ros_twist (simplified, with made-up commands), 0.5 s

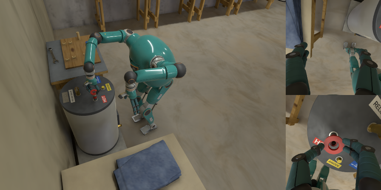R 554 65 896, 1 0 -100, 50 -87 0, 46, tips 0 -32 145, 12 30 146, -12 32 146. L 424 428 1029, 0 0 -100, 0 -100 0, 126, tips 0 75 145, 12 -74 147, -12 -74 147. Base. Camera 819 1160 2001, -38 -57 -73, -85 52 3

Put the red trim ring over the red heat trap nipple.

right_twist: {linear: {x: 0.000, y: 0.000, z: -0.049}, angular: {x: 0.00, y: 0.00, z: 0.00}}
right_gripper: {position: 0.032}
right_thumb: {thumb_x: 0.000, thumb_y: 0.000, thumb_z: 0.000}
right_index: {index_x: 0.000, index_y: 0.000, index_z: 0.000}
right_middle: {middle_x: 0.000, middle_y: 0.000, middle_z: 0.000}
left_twist: {linear: {x: 0.000, y: 0.000, z: 0.000}, angular: {x: 0.00, y: 0.00, z: 0.00}}
left_gripper: {position: 0.126}
left_thumb: {thumb_x: 0.000, thumb_y: 0.000, thumb_z: 0.000}
left_index: {index_x: 0.000, index_y: 0.000, index_z: 0.000}
left_middle: {middle_x: 0.000, middle_y: 0.000, middle_z: 0.000}
cmd_vel: {linear: {x: 0.000, y: 0.000}, angular: {z: 0.000}}
